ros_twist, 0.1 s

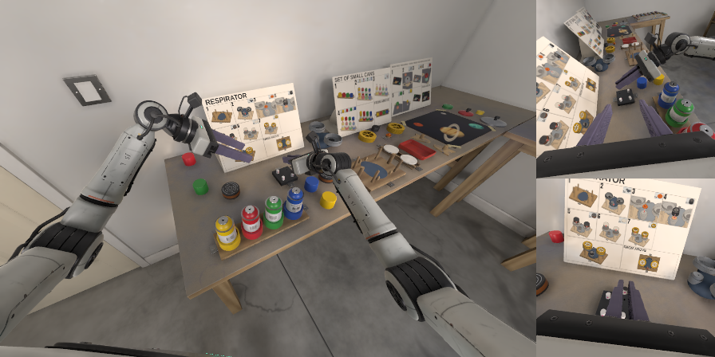R 722 -13 81, 70 48 -53, 57 -82 0, 11. L 609 134 187, 39 -69 -61, -87 -50 0, 63. Base. Head 6 45. Camera 151 8 532, 71 7 -71, 10 -99 0

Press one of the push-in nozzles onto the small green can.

right_twist: {linear: {x: -0.198, y: 0.034, z: 0.115}, angular: {x: 0.00, y: -0.01, z: 0.22}}
right_gripper: {position: 0.000}
left_twist: {linear: {x: 0.000, y: 0.000, z: 0.000}, angular: {x: 0.00, y: 0.00, z: 0.00}}
left_gripper: {position: 0.063}
cmd_vel: {linear: {x: 0.000, y: 0.000}, angular: {z: 0.00}}
head: {pan: 0.00, tilt: 0.00}
